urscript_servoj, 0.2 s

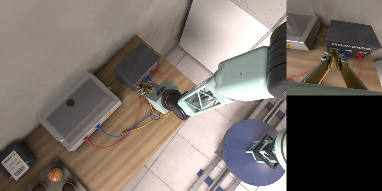R joints -31 56 115 38 -34 -8, 841 352 56, 67 0 -74, 0 -100 0, 12. Torso joints 227. Camera 613 584 1085, 18 -19 -97, -73 -68 0
servoj([-0.5418, 0.9718, 2.0062, 0.6589, -0.5987, -0.1463])
rq_move(237)
set_torso([0.227])

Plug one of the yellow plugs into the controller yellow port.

servoj([-0.5406, 0.9719, 2.0057, 0.6580, -0.5982, -0.1467])
rq_move(215)
